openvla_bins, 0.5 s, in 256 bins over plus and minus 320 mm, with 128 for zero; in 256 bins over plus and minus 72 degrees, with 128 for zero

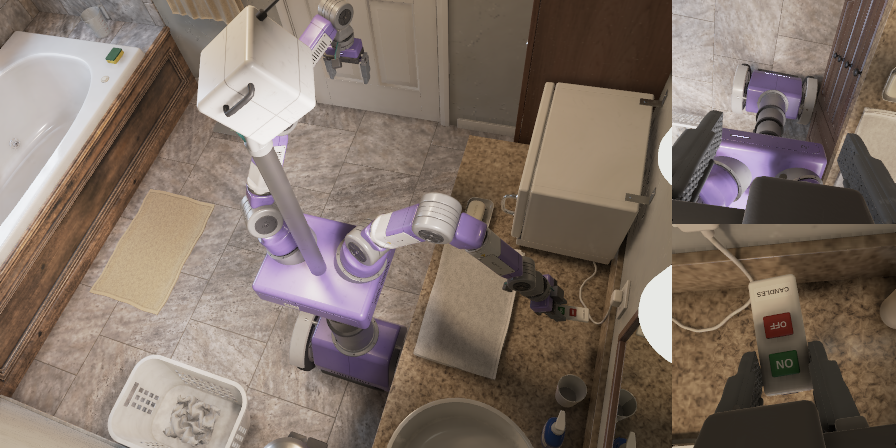R 608 233 1522, 66 49 57, -23 86 -46, 39. L 39 -428 1612, 18 50 85, 92 21 -32, 94. Camera 2567, -18 -50 -85

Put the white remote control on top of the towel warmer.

120 76 100 126 124 120 78 128 128 128 128 128 128 255
